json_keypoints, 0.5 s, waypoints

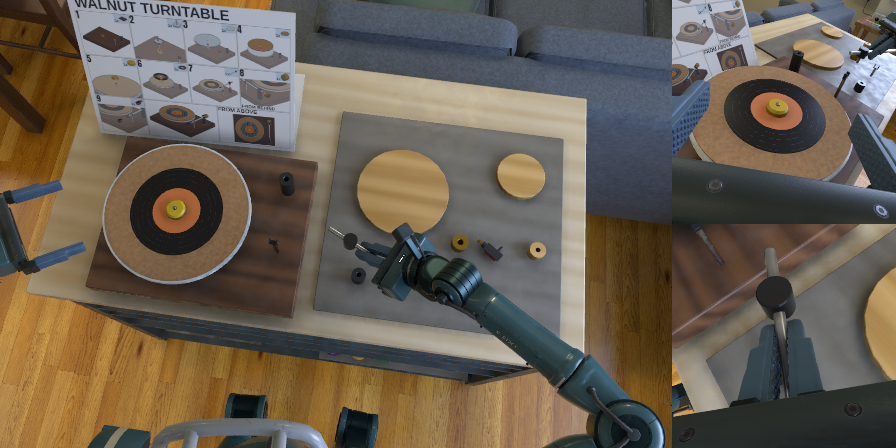R 483 -97 122, 33 69 -65, 90 -43 0, 8. L 440 398 236, 55 -80 -24, -82 -57 0, 108. Base. Camera 195 -79 1137, 31 4 -95, 14 -99 0
{"right": {"points": [443.8, -179.3, 200.0, 470.5, -90.6, 122.5, 495.8, -102.6, 122.5]}, "left": {"points": [373.6, 493.8, 265.1, 387.4, 361.5, 236.4, 492.7, 434.7, 236.4]}, "base": [0.0, 0.0, 0.000]}

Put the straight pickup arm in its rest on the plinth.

{"right": {"points": [456.3, -67.1, 236.4, 529.7, -11.1, 159.2, 540.0, -28.2, 159.2]}, "left": {"points": [373.6, 494.1, 265.2, 387.4, 361.8, 236.5, 492.8, 434.9, 236.4]}}
